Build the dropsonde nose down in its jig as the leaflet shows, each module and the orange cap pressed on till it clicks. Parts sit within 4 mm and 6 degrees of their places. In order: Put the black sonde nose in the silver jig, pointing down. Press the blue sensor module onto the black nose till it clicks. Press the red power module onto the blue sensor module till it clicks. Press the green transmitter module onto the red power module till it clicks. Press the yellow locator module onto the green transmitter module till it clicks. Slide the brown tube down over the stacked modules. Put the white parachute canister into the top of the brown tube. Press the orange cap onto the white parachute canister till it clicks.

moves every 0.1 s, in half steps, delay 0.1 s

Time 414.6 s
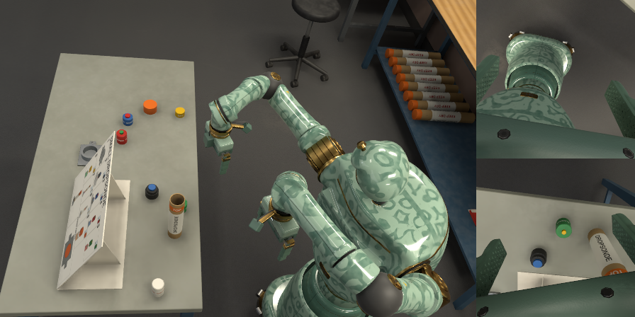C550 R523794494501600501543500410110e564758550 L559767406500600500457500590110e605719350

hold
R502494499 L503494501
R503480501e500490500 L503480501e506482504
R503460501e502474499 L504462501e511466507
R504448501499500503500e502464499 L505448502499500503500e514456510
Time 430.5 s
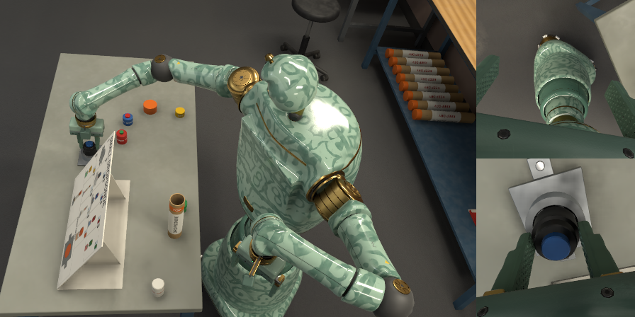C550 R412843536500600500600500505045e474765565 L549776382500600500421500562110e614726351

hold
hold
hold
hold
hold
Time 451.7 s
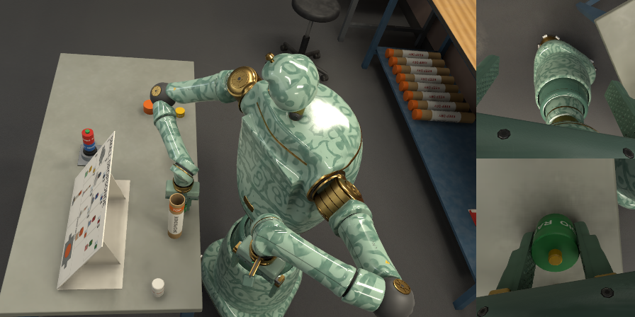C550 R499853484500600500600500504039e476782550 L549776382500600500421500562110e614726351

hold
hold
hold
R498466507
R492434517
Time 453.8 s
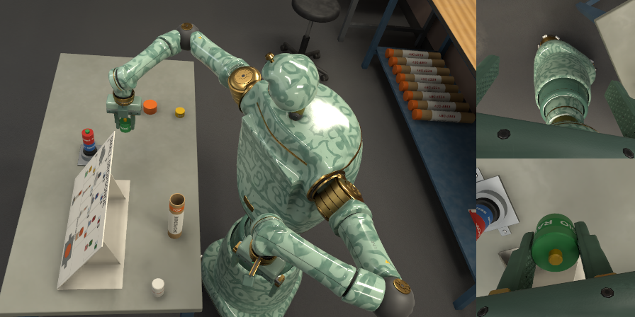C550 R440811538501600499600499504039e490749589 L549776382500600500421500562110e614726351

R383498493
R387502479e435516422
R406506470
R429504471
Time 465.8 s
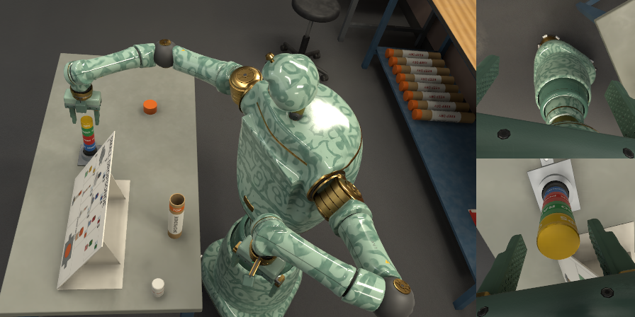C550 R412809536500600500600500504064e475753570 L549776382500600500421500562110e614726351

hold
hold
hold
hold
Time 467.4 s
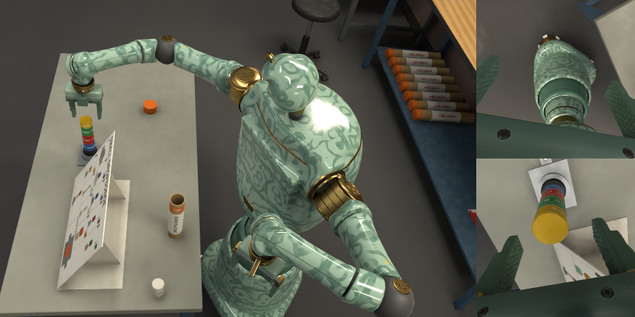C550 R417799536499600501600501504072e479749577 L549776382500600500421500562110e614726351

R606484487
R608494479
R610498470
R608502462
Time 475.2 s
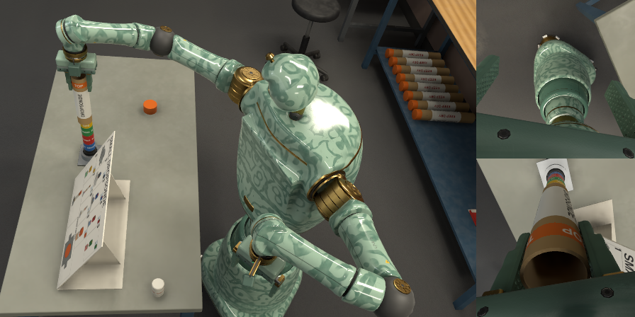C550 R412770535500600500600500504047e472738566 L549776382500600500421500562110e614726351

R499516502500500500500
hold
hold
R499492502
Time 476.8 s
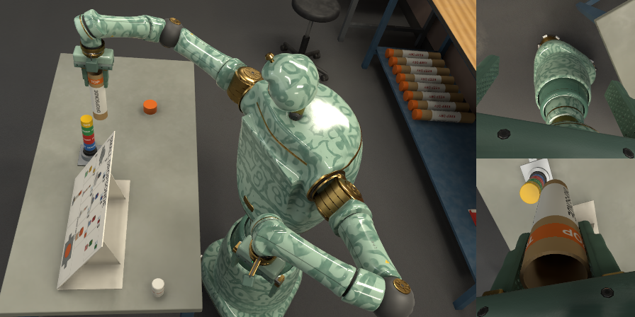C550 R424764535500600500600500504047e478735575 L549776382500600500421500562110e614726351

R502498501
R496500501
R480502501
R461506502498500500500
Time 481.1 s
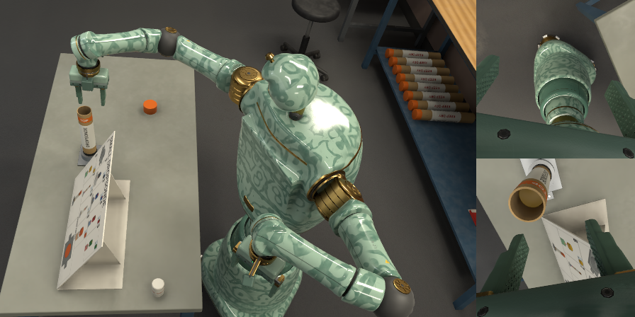C550 R422779530499600498600501504060e477743574 L549776382500600500421500562110e614726351

R578476416
R576488410
R575496407
R573504405501500498500
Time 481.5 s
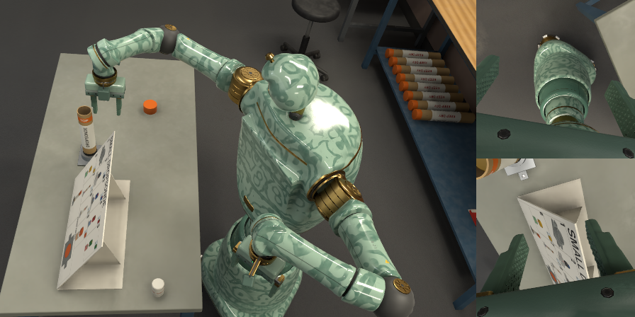C550 R439774510499600498600501503060e474739570 L549776382500600500421500562110e614726351

R569510406
R567516405
R566522403
R564526403
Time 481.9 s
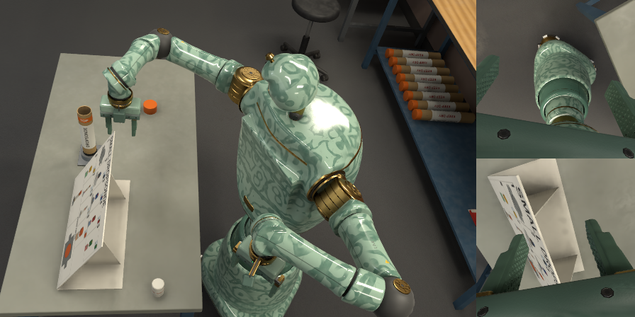C550 R453776491499600499600501503060e469737557 L549776382500600500421500562110e614726351

R558530405
R556536405
R556540405500500498500
R552544406
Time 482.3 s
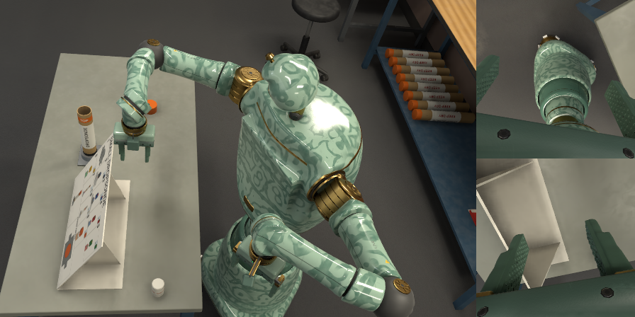C550 R463782474499600500600501503060e465738545 L549776382500600500421500562110e614726351

R549548407
R547554408
R543556409
R540560407
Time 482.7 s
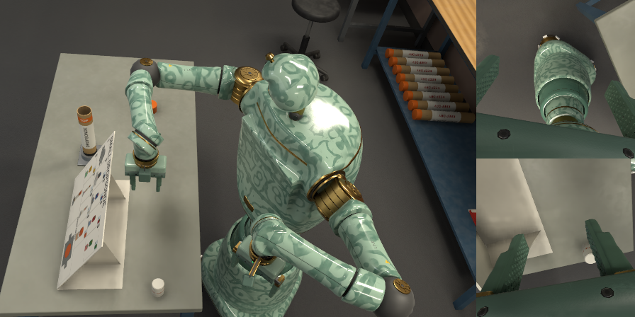C550 R473792454500600500600500503060e464742526 L549776382500600500421500562110e614726351

R537564410
R533570411
R528572415500500498500
R526578417
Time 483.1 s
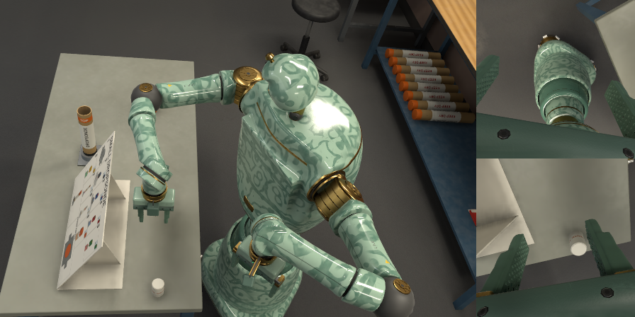C550 R481807433500600500600500503060e469752502 L549776382500600500421500562110e614726351

R523580420
R518582423
R514582426
R509574438
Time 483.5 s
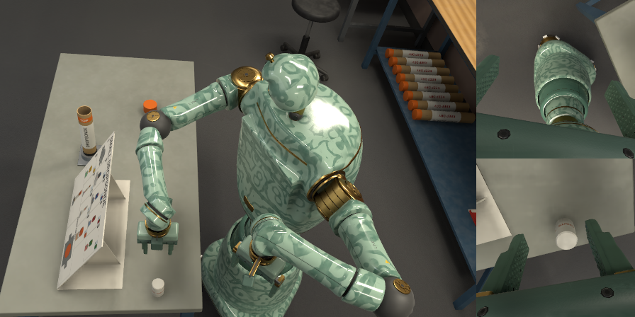C550 R485821419501600501600499503060e477760490 L549776382500600500421500562110e614726351

R507560453
R502534475
hold
R498502500
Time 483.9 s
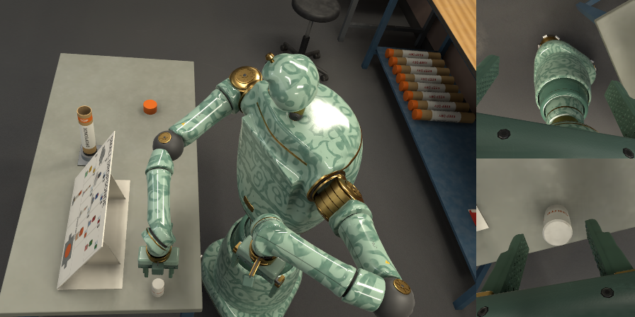C550 R487833409501600501600499504060e487767480 L549776382500600500421500562110e614726351

hold
hold
hold
R499512490
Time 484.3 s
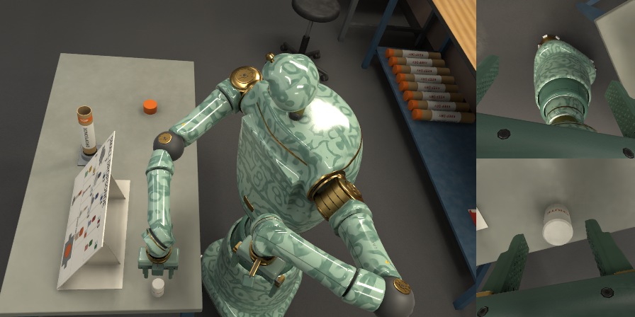C550 R487833409500600500600500504060e486767480 L549776382500600500421500562110e614726351

R499526482
R502532483
R501532489
R501530496
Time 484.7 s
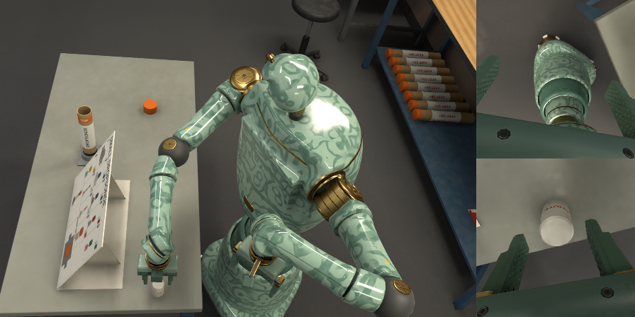C550 R487839406501600500600499504060e491769477 L549776381500600500421500562110e614726351

R500528498499500502472
R500518500
R500506500500500500500
hold
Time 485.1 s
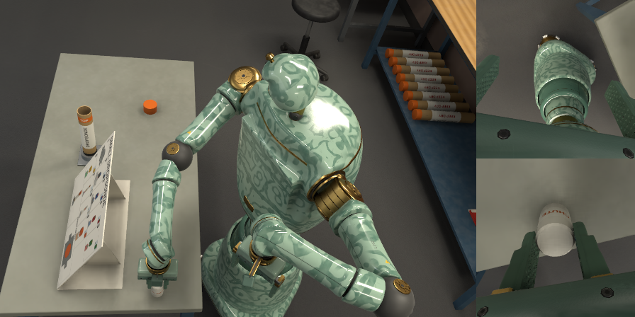C550 R487843405500600500600500504036e494772475 L549776382500600500421500562110e614726351

hold
R500502502500500500495
hold
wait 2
R500468506
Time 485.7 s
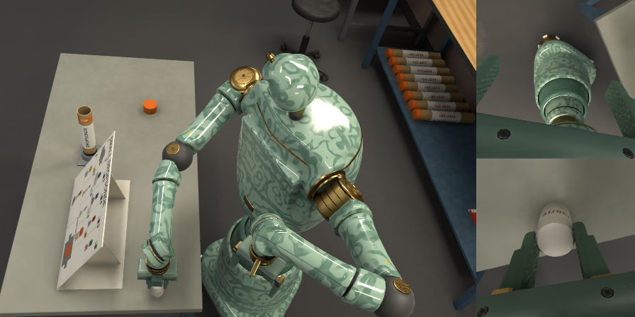C550 R486843405500600500600500504035e494772475 L549776382500600500421500562110e614726351

R496434516
R488410534
R482406552
R477406566
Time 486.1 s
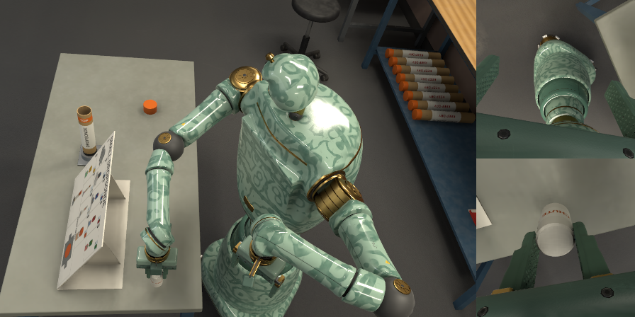C550 R485830410500600500600500503035e486768480 L549776382500600500421500562110e614726351

R475408572
R472412577
R469416582
R467420583
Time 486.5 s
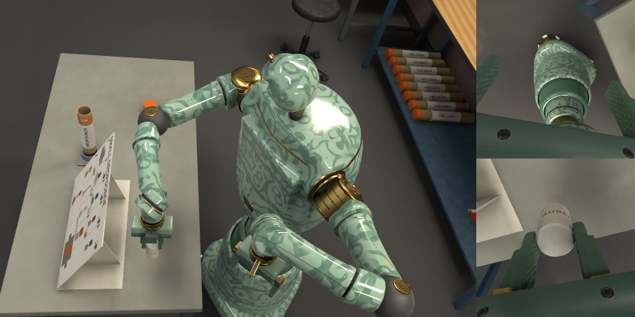C550 R479810427500600499600500503035e471755499 L549776382500600500421500562110e614726351

R467422583
R464422587
R464428587
R463428590
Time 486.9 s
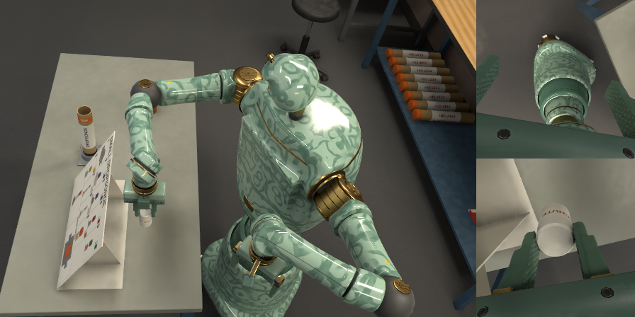C550 R472795444500600499600500503035e465745516 L549776382500600500421500562110e614726351

R461430590502498501500
R460434593
R457438591
R454440594
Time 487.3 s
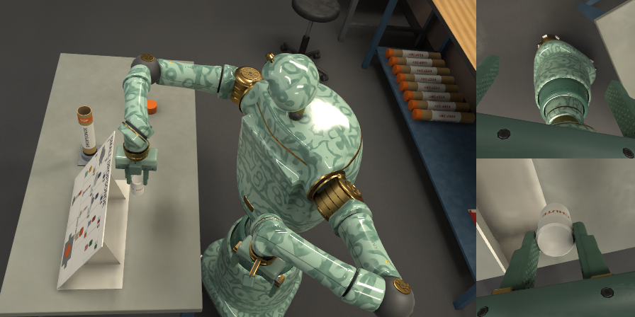C550 R463781462500600500600500504035e464737534 L549776382500600500421500562110e614726351

R452442595
R452448595
R450452597
R447458598
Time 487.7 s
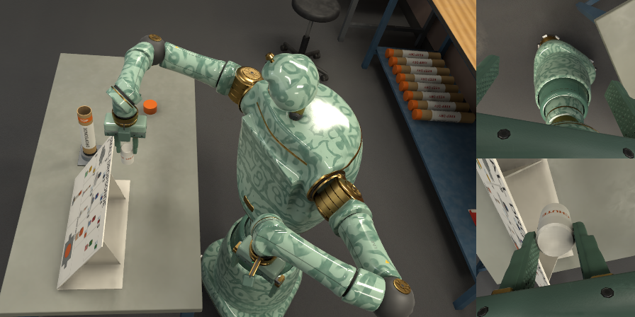C550 R453771482500600500600500504035e467732550 L549776382500600500421500562110e614726351

R442464597
R438470598
R438478596
R433486595e518514545
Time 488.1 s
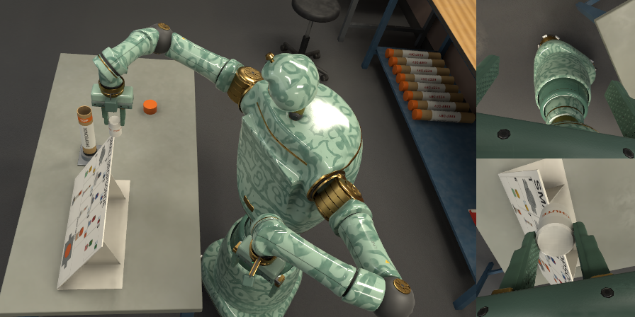C550 R443765499500600500600500504035e471731560 L549776382500600500421500562110e614726351

R430496596500500502500e513520536 Le500504498
R426512591
R425522585
R425538577
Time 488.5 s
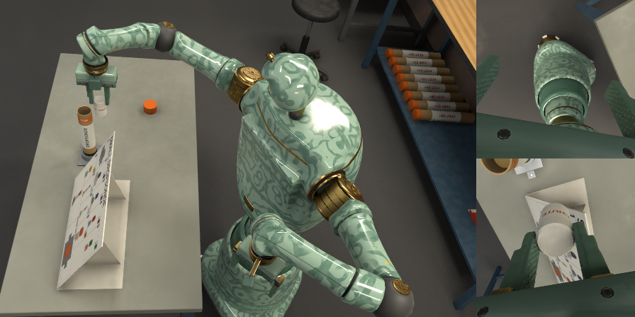C550 R426766520501600500600499504035e474736568 L549776382500600500421500562110e614726351

R425548569
R437550553
R452544539
R474526519
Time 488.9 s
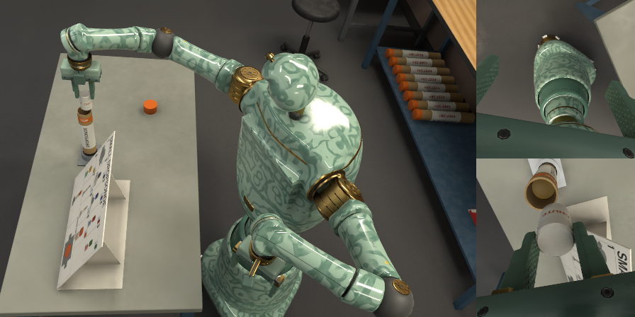C550 R414775531501600500600499504035e473740567 L549776382500600500421500562110e614726351

hold
R498500500
hold
hold
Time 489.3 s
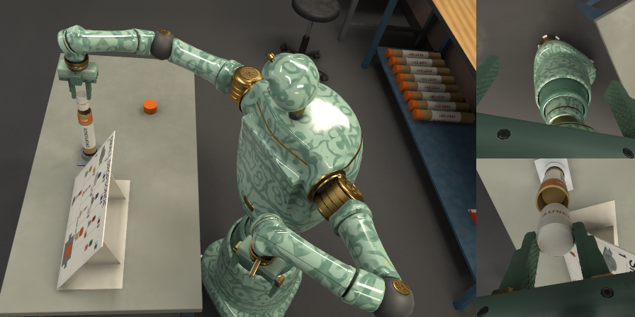C550 R412777533500600500600500504035e472742567 L549776382500600500421500562110e614726351

R498516509
R498534517
R498544517
R500544506
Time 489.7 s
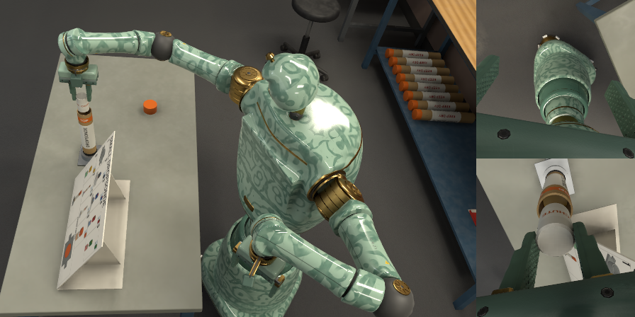C550 R412783535500600500600500504035e473745568 L549776382500600500421500562110e614726351

R500544500
R502544500
R500540502
R500530502498502500524
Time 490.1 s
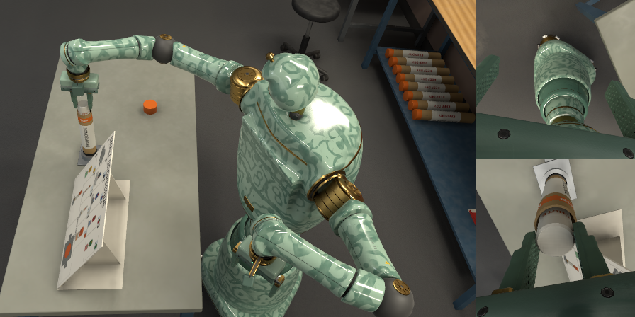C550 R412791535500600501600500504035e474747569 L549776382500600500421500562110e614726351

R500514500
hold
hold
R501466506500500500520
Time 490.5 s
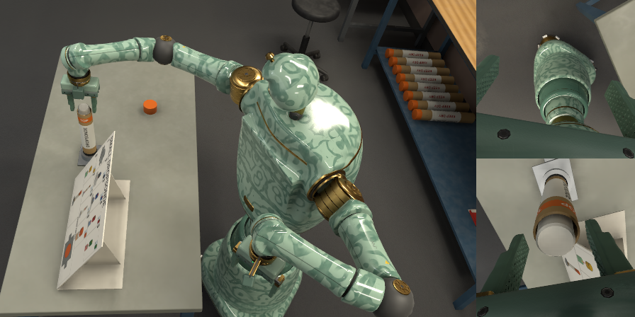C550 R411794535500600500600500503059e474749570 L549776382500600500421500562110e614726351

R503440520
R510456557
R519494592
R528524609
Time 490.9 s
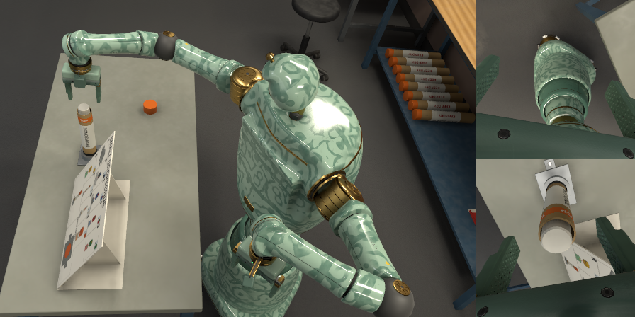C550 R413787546500600500600500503079e478746575 L549776381500600500421500562110e614726351

R533540607
R538550600
R542556592500498502500
R547562589
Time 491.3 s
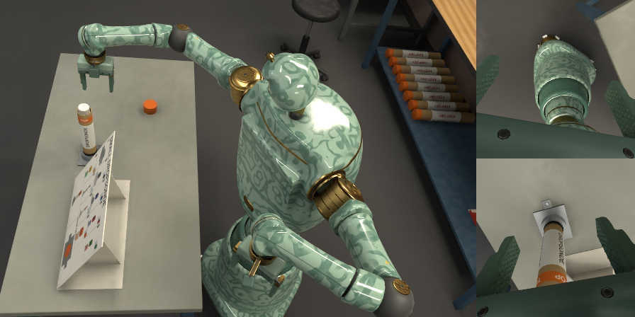C550 R421797567500600500600500504079e490747589 L549776382500600500421500562110e614726351

R550564584
R554566581
R557568576
R559570572e551484530
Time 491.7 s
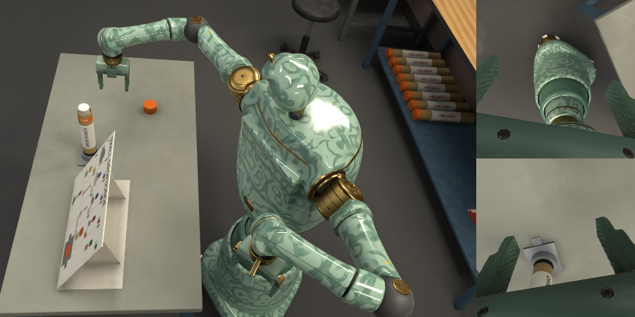C550 R431809582500600500600500504079e499744596 L549776382500600500421500562110e614726351

R563570569
R564570564
R568572563
R569572559
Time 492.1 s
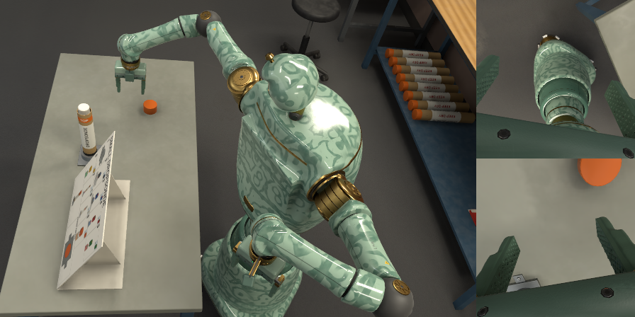C550 R444824596500600499600500504079e509740602 L549776382500600500421500562110e614726351

R568570555502502500500
R559562545
R548548535
R528526520
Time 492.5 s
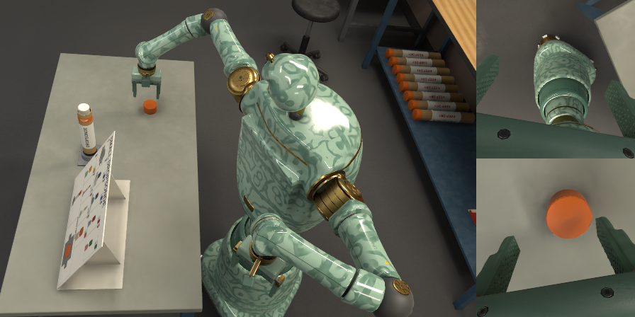C550 R457838606500600500600500504079e514739603 L549776382500600500421500562110e614726351

R510508508
hold
hold
R501514487
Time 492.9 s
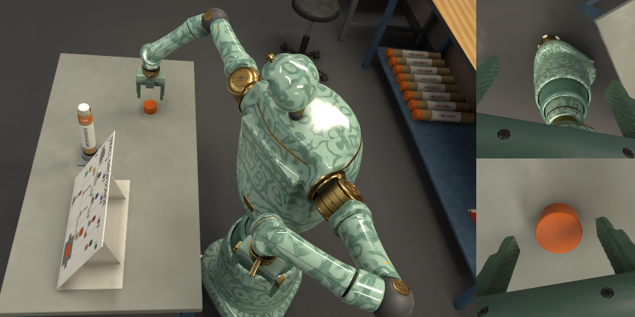C550 R460840608500600500600500503079e514738604 L549776382500600500421500562110e614726351

R503530479
R503544481
R501546489
R500542498
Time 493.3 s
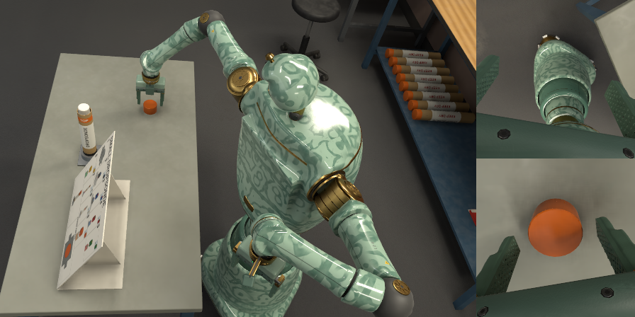C550 R460848605500600500600500503079e510741602 L549776382500600500421500562110e614726351

R500534500500500500460
R502520500500500500460
R502506500500500500460
R502502500500498500490
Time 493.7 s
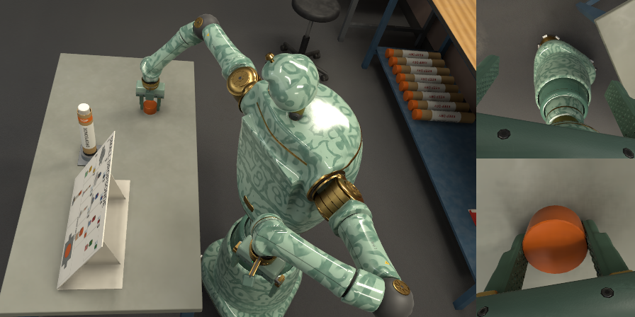C550 R460852605500600500600500503055e508744601 L549776382500600500421500562110e614726351

R500502500500498502490
R500502500500500502490
hold
hold
hold
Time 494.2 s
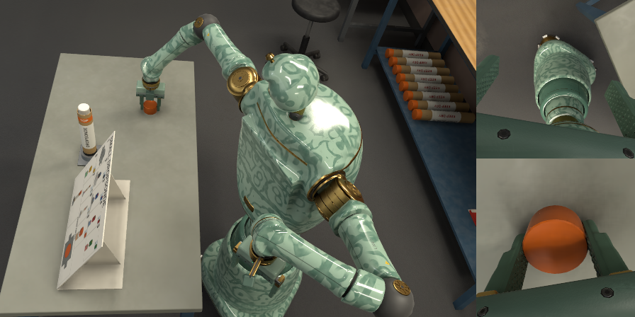C550 R460852605500600500600500504055e508744601 L549776382500600500421500562110e614726351

R497470497e519494510
R493438489
R483412473
R475404457
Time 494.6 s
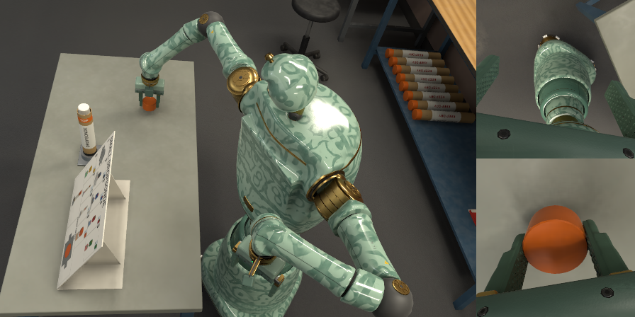C550 R459845603499600500600501504055e511742603 L549776382500600500421500562110e614727351

R466404447
R463408445
R462410441498500499500
R461412438
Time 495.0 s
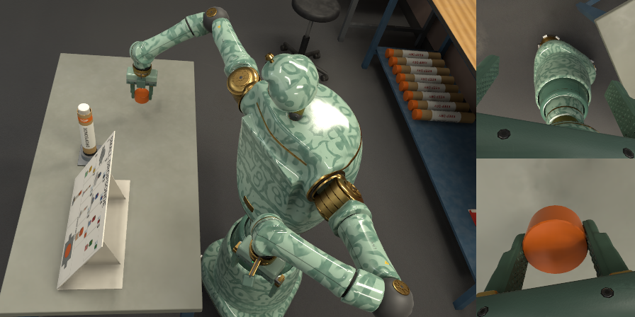C550 R452826592499600501600501503055e515737604 L549776382500600500421500562110e614726351

R459414434
R458418434
R456418433
R456420431
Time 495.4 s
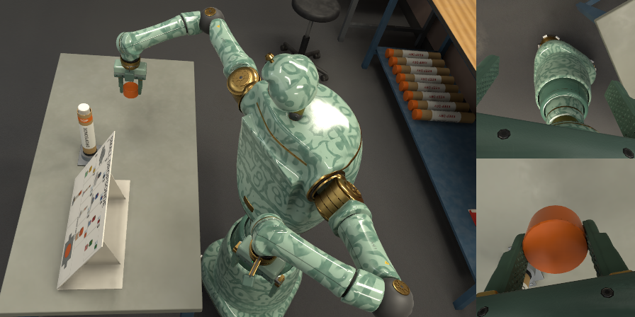C550 R443808579499600500600501503055e511737602 L549776382500600500421500562110e614726351

R455424429
R454426425
R451432422
R449436420e419532442
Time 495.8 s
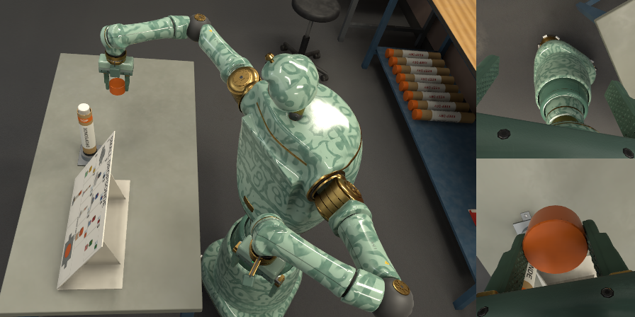C550 R432791562499600500600501503055e496744594 L549776382500600500421500562110e614726351

R446444417e418526430
R445452415500498500500e423510425
R444466409e427506417
R442480411500500500500e432504412
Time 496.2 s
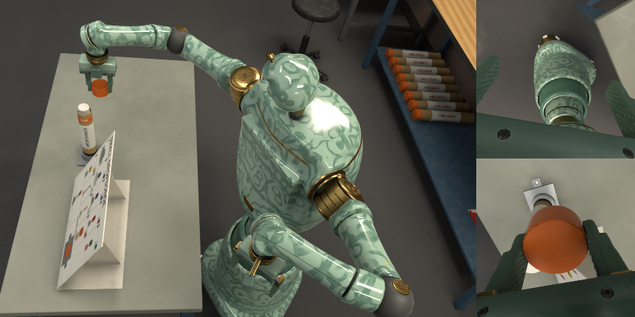C550 R420781545500600500600500504055e480747579 L549776382500600500421500562110e614726351

R452502424
R462514441
R479512468
hold
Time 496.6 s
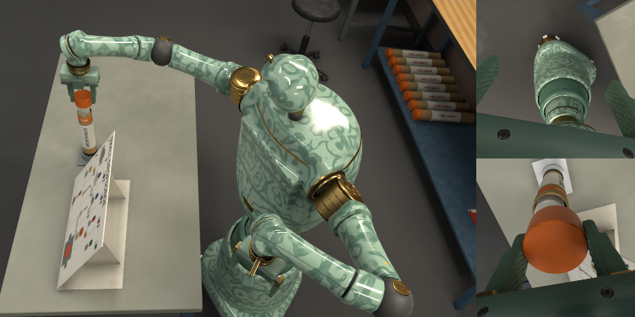C550 R412782533500600500600500504055e473749567 L549776382500600500421500562110e614726351

R502502500
hold
R500502502
R499514513
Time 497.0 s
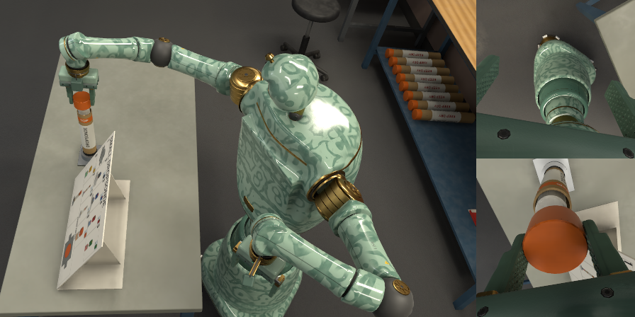C550 R412783532500600500600500504055e472749566 L549776382500600500421500562110e614726351

R499528521
R501540518
R500542508
R500536500
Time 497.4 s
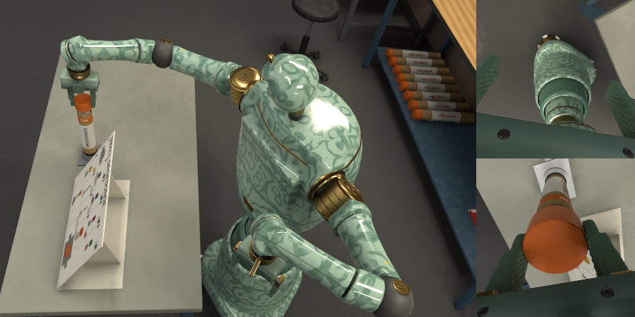C550 R412790536500600500600500504055e474752568 L549776382500600500421500562110e614727351

R500530500
R500526500
R502526500
R502524500
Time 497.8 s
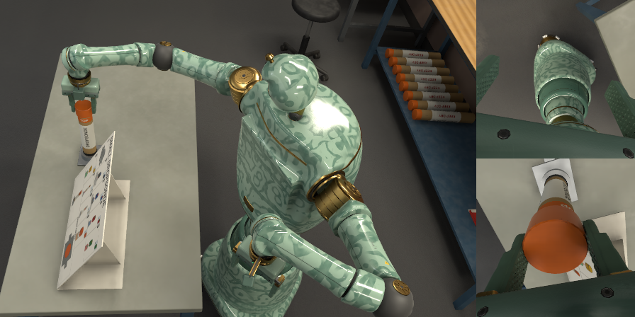C550 R412795535500600500600500504055e474754569 L549776382500600500421500562110e614726351

R500532500
R498532500
hold
hold
R499530502
